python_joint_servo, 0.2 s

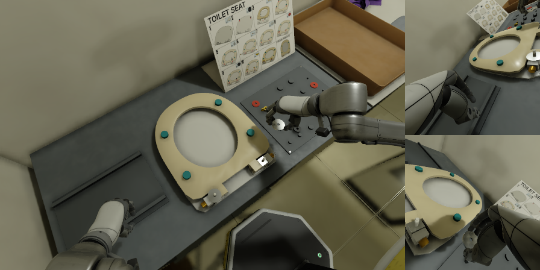R joints 3 36 -42 131 7 -76 36, 455 -172 88, 1 0 -100, 94 33 0, 37, tips 14 24 134, 26 77 135, 6 77 135, -11 46 60. L joints -8 63 -17 126 48 -50 9, 463 384 106, 0 0 -100, -87 50 0, 5, tips 16 -35 135, 17 -65 135, 7 -47 81, -11 -43 71. Torso joints 843. Base. Camera 295 226 711, 40 -22 -89, -56 -83 -4
right.servo_j([0.057, 0.625, -0.727, 2.293, 0.126, -1.323, 0.636])
right.gripper.move(0.037)
right.move_thumb(0.014, 0.024, 0.134)
right.move_index(0.026, 0.077, 0.135)
right.move_middle(0.006, 0.077, 0.135)
right.move_ring(-0.011, 0.046, 0.060)
left.servo_j([-0.141, 1.096, -0.300, 2.196, 0.845, -0.879, 0.150])
left.gripper.move(0.005)
left.move_thumb(0.016, -0.035, 0.135)
left.move_index(0.017, -0.065, 0.135)
left.move_middle(0.007, -0.047, 0.081)
left.move_ring(-0.011, -0.043, 0.071)
torso.move(0.843)
base.move(0.000, 0.000, 0.000)

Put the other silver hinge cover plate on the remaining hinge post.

right.servo_j([0.050, 0.513, -0.843, 2.328, -0.016, -1.431, 0.670])
right.gripper.move(0.022)
right.move_thumb(0.014, 0.041, 0.130)
right.move_index(0.025, 0.068, 0.133)
right.move_middle(0.006, 0.068, 0.132)
right.move_ring(-0.011, 0.046, 0.061)
left.move_index(0.017, -0.066, 0.135)
left.move_ring(-0.011, -0.043, 0.072)
